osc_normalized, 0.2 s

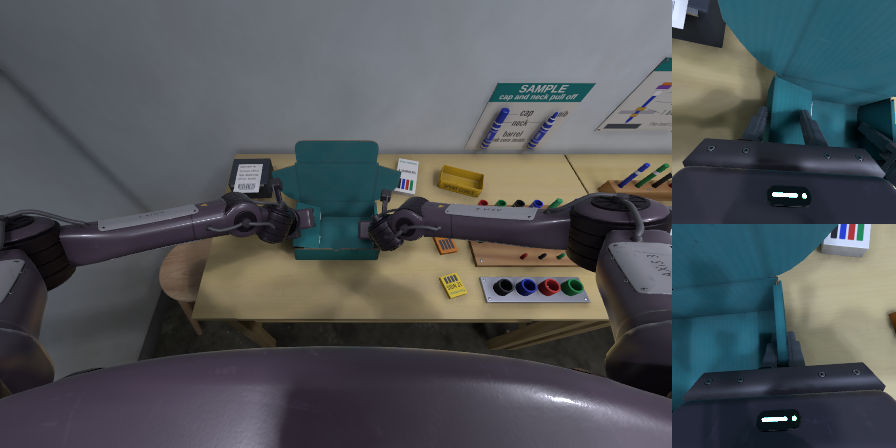R 542 -113 827, 56 -1 -83, -1 -100 0, 9. L 542 97 877, 58 -16 -80, 1 -98 20, 47. Base. Head 0 58. Camera 121 1 1526, 53 0 -85, 0 -100 0

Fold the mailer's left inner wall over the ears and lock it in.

[0.000, 0.000, 0.000, 0.000, 0.000, 0.000, 1.00, -0.001, -0.005, -0.080, 0.205, -0.009, 0.000, 0.20, 0.000, 0.000, 0.000, 0.000, 0.000]
